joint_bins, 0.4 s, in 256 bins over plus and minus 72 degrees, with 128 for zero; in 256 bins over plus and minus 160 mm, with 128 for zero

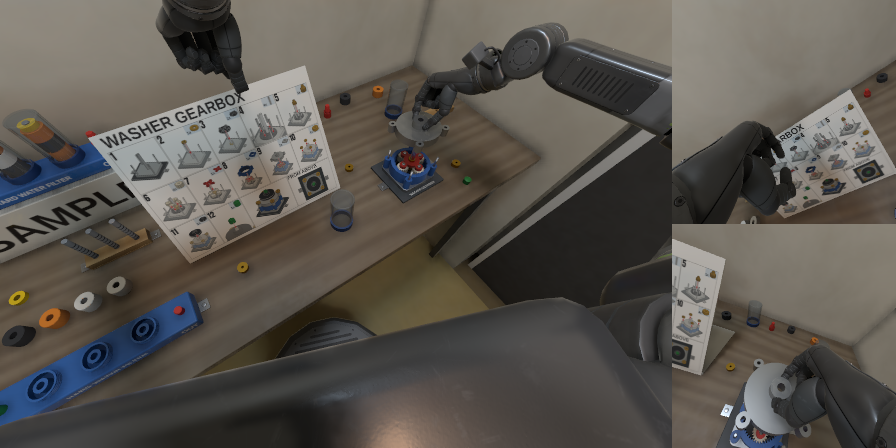R joints 93 70 -95 95 98 -46 16, 519 -318 176, -6 30 -95, 98 21 1, 13, tips 15 29 124, 15 69 125, 6 45 63, -10 43 56, -22 42 51. L joints 122 22 -96 103 83 -98 103, 457 56 343, 0 -1 -100, -91 -42 0, 6, tips 17 -32 106, 18 -62 108, 6 -44 75, -10 -40 66, -22 -39 59. Torso joints 314. Base. Head -12 59. Camera 70 -17 568, 48 -11 -87, -21 -98 0

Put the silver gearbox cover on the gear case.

126 130 129 129 131 128 122 1 128 128 128 128 128 128 128 128 128 128 128 128 128 128 128 128 128 128 128 128 128 128 15 128 128 128 128 128 128 128 128 128 128 128 128 128 128 128 128 128 128 128 128 128
